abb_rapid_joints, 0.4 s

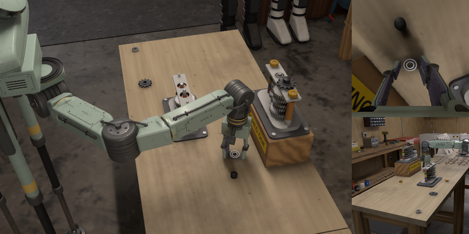R joints 60 96 -88 79 96 -92 -40, 789 -206 20, 1 0 -100, -86 51 0, 46. Torso joints 607. Base. Camera 459 -1108 1054, 11 73 -68, 98 -19 -4
MoveAbsJ [59.9,96.1,-88.3,78.8,95.7,-92.5,-40.0], vmax, fine, tool0;
g_MoveTo 45.6;
Set_torso [606.6];
Set_base [0.0,0.0,0.0];

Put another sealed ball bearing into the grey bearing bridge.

g_MoveTo 19.6;
Set_base [0.2,-0.1,0.0];
